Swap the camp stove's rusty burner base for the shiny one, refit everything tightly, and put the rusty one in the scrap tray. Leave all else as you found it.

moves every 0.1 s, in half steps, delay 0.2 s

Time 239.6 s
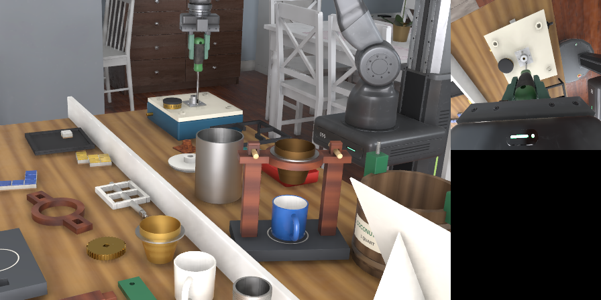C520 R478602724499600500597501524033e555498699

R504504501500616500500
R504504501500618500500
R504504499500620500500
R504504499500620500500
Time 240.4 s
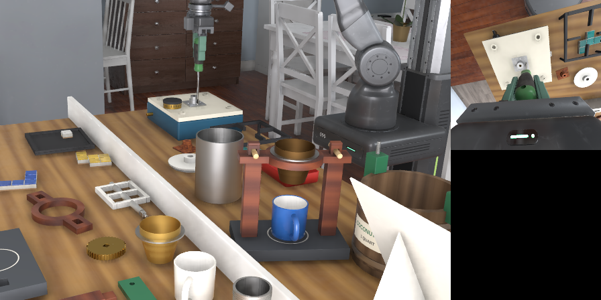C520 R479602724500600500538500407033e555498699

R502504498500618500500
R502504498500618500500
R506504499500620502500
R502504498500620500500
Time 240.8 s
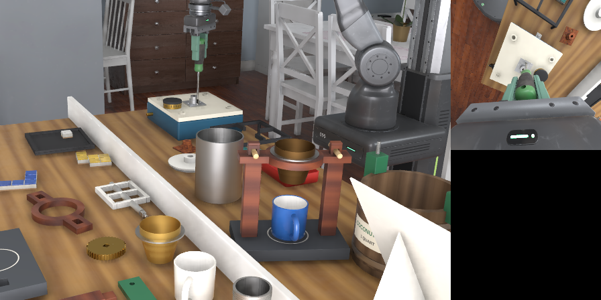C520 R479602723500600500444500417033e555498699

R502504498500618500500
R502504498500618500500
R502504498500620500500
R502504498500620500500
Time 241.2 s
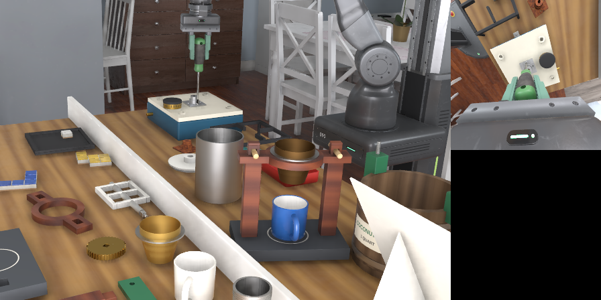C520 R479602723499600500401499490033e556498699

R502504498500618500500
R502504498500618500500
R498504498500620498500
R500502500500612498500
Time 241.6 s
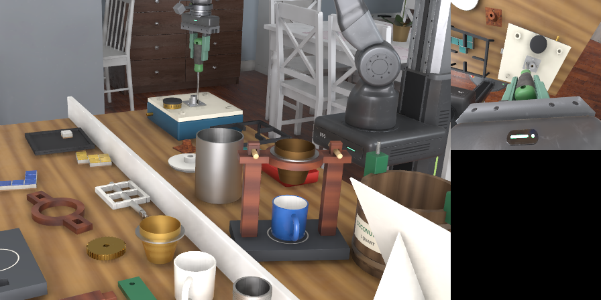C520 R479603723499600500428499570033e556497699

R502496500500570500500
R504488501500518500500
R504486499500458500500
R504492499500410500500
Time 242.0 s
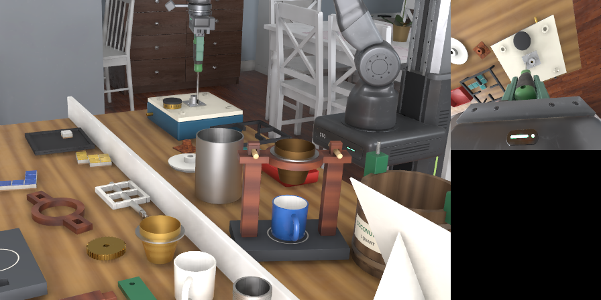C520 R478602723500600500483500599033e555498699

R506498499500388500500
R506498501500384500500
R504498501500384500500
R504498501500384500500
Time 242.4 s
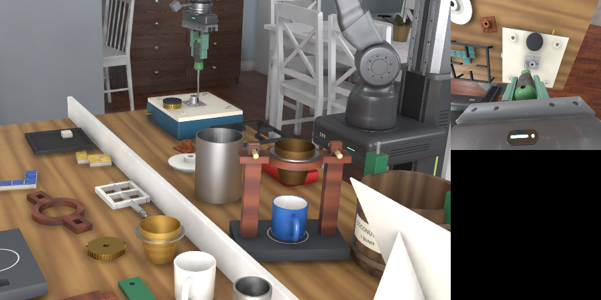C520 R479601723500600500426500567033e556497699

R504498501500384500500
R504498501500384500500
R504498501500384500500
R502498500500382500500
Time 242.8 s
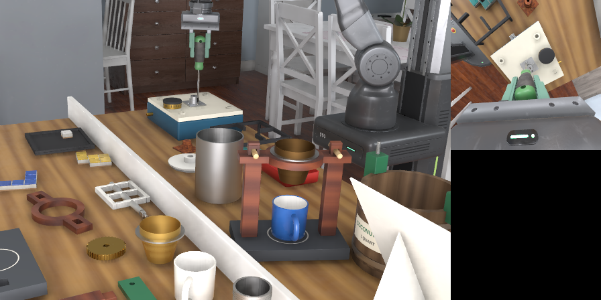C520 R479601723500600500401499487033e557497699

R502498498502382500500
R502498498502384500500
R502498500500384500500
R498498502500384498500
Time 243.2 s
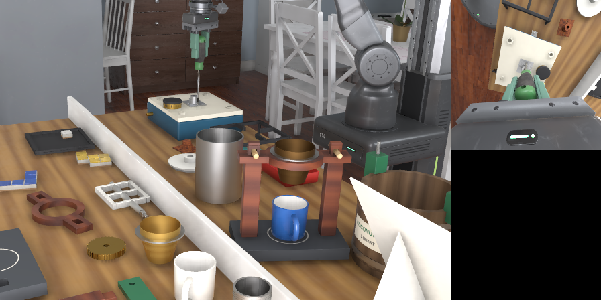C520 R479601724500600500447500415033e556497699

R502498502500384500500
R502498500500384500500
R503496496502384500500
R501498496502382500500
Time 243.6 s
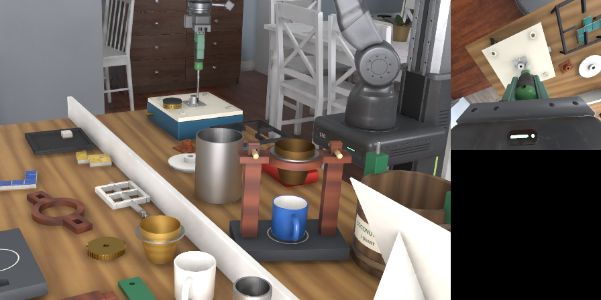C520 R479601724500600500530500405033e556497699

R500498498500382500500
R500498500500384500500
R500498498500384500500
R502498498500392500500
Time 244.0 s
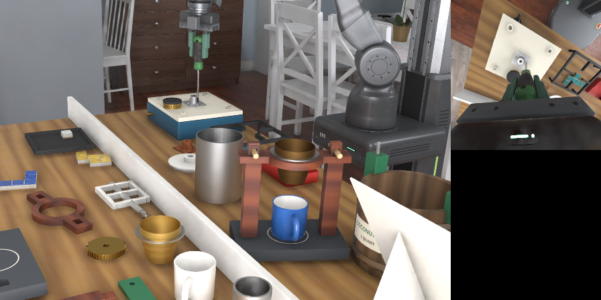C520 R478601724500600500593500462033e556497699

R502506498500432500500
R502514498
R502510498500496500500
hold
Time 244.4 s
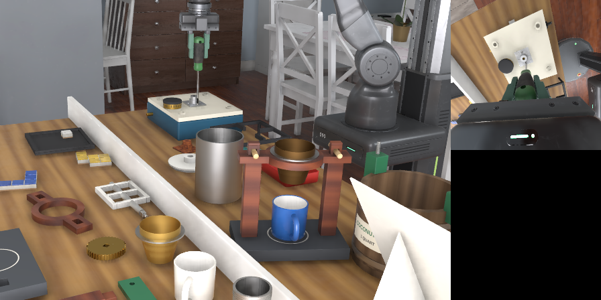C520 R478602724500600500597500522033e555498699

hold
R502504498500550500500
R504504501500598500500
R504504501500616500500
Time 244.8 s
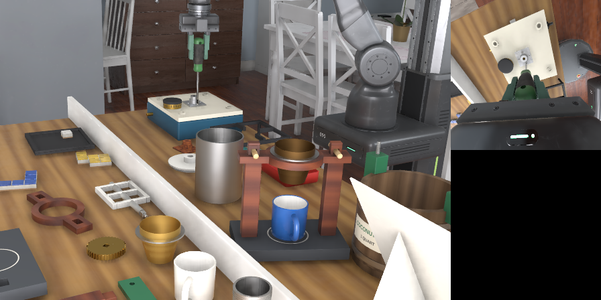C520 R478603724500600500598500520033e555498699

R506504499500618502500
R504504501500618500500
R504504499500618500500
R504504499500620500500
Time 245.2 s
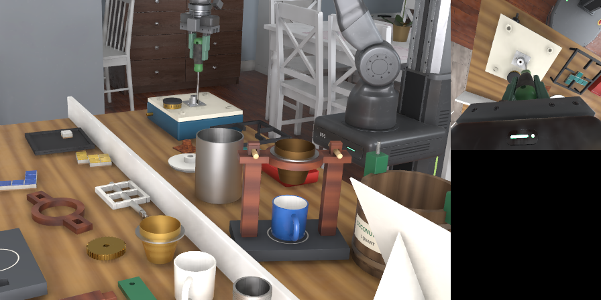C520 R479603724499600500580501440033e555498699

R504504499500620500500
R502504498500618500500
R504504499500618500500
R504504499500620500500
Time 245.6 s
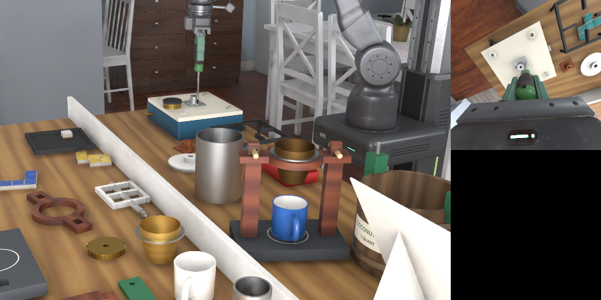C520 R479603724499600500506500400033e556498699

R502504498500620500500
R502504498500618500500
R502504498500618500500
R502504498500620500500
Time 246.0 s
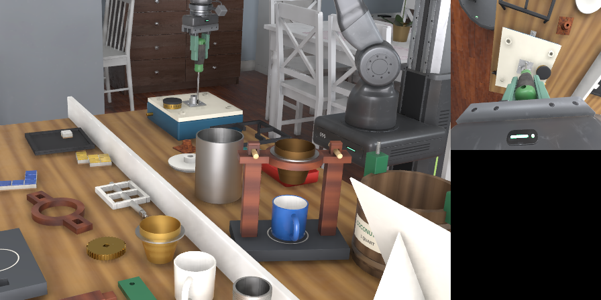C520 R479603723499600500427500432033e556498699

R502504498500620500500
R502504498500620500500
R502504498500620500500
R500504498500622498500
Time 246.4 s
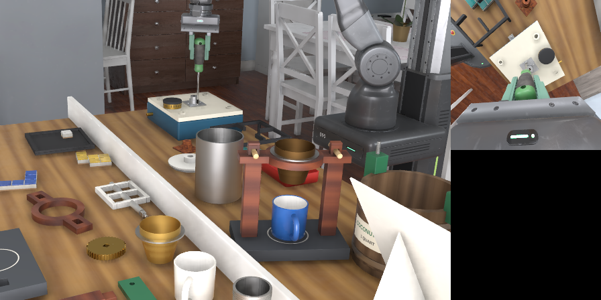C520 R479603723499600500401499511033e556497699

R500504498500622498500
R502504498500622500500
R502504500500616500500
R502498500500496500500
